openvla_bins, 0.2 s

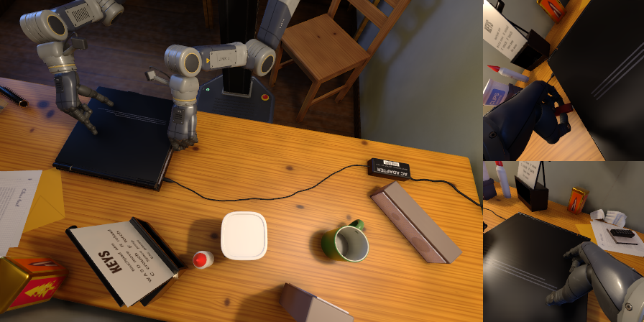R -421 -130 665, 33 45 83, -22 89 -39, 61, tips 19 -7 124, 16 95 127, 6 44 72, -10 40 63, -21 39 57. L -163 -59 687, 13 41 90, 32 -88 35, 4, tips 16 -33 106, 19 -59 108, 7 -45 63, -10 -42 56, -22 -42 51. Base. Camera 631, 3 -39 -92

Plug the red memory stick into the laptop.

128 128 128 128 128 128 117 128 128 128 128 128 128 128 128 126 128 128 127 128 129 126 128 127 132 134 109 122 0 128 128 128 128 128 128 128 128 128 128 128 128 128 128 128 128 128 128
